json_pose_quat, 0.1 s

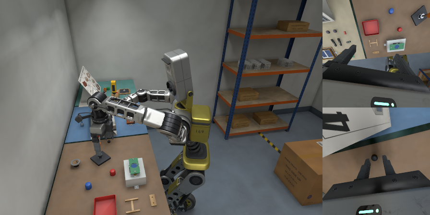R 552 -67 39, 0 0 -100, -94 -34 0, 35. L 363 415 397, 0 0 -100, 0 -100 0, 110. Base. Camera 28 1101 991, 11 -86 -49, -99 -14 2
{"right": {"position": [0.552, -0.067, 0.039], "rotation": [0.000, -0.818, 0.575, 0.001], "gripper": 0.035}, "left": {"position": [0.363, 0.415, 0.397], "rotation": [0.000, -1.000, -0.001, 0.000], "gripper": 0.110}, "base": [0.000, 0.000, 0.000]}

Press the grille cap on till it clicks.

{"right": {"position": [0.555, -0.064, 0.032]}, "left": {"position": [0.364, 0.415, 0.397]}}
